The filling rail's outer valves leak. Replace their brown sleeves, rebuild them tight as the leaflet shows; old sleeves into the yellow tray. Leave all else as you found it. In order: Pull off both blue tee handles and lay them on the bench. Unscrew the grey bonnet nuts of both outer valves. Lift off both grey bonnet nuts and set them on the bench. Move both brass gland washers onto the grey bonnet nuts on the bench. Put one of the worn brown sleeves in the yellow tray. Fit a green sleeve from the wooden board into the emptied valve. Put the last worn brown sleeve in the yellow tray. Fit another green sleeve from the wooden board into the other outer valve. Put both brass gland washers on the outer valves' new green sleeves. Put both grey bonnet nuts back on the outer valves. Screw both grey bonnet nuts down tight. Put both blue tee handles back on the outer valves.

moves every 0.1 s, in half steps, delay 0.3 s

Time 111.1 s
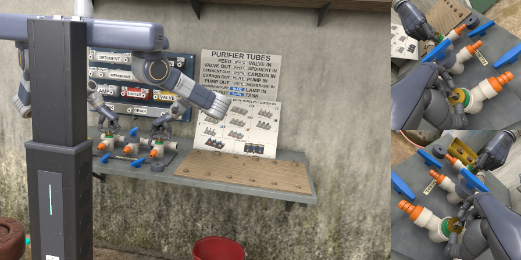C515 R468626651500600500402500519017t517525606i517569608m506545562r490542556l478542551e526567580 L407626663500600500402500520017t518476607i517433608m506455563r490457556l478458551e335585612

R499500498
hold
Lt499497499i501505499
Lt499499502i500501505m500502504
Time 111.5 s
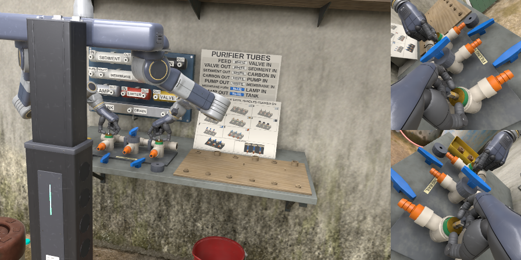C515 R468628651500600500402500519017t517525606i517568608m506545562r490542556l478542551e525568580 L407628663500600500402500519017t518476607i517433608m506455563r490457556l478458551e335585612

Lt501505511i499488515m499503522r500501502
Lt498521517i500471517m499485550r500503503l500500501
Lt498532514i505464514m500453556r500501505l501502505
Lt498530509i505474502m501437539r500501505l501502507
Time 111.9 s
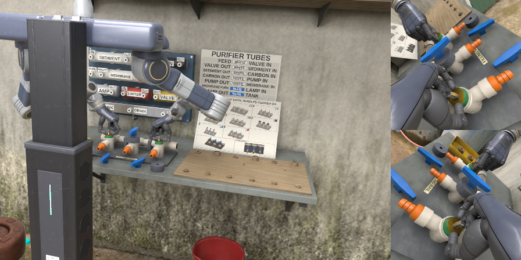C515 R468628651500600500402500519017t517525606i517569608m506545562r490542556l478542551e525568580 L407627663500600500402500519017t517476608i517433610m506456565r490457556l478458551e335585612

Lt499520500i505489499m501448516r500501504l500501504
Rt499504499i501494497r500501499 Lt500508498i503496499m501451509r500500502l500500502
Lm500479499r500500502l500500502
Lm500497499r500500502
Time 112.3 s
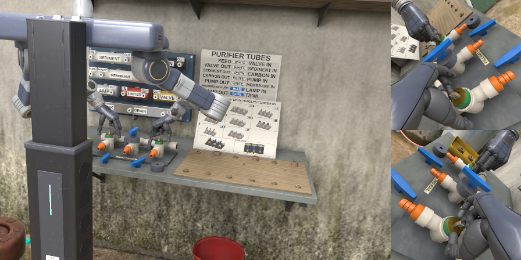C515 R468628651500600500402500519017t517525606i517568608m506545562r490542556l478542551e525568580 L407625663501600501402501519079t515507625i521397625m506428619r490459561l479460557e335585612

Lm500504501r500500502
Lr500500502l501501501
Ri501495499
Rt501502503i500501507m500498506 Lr500501501
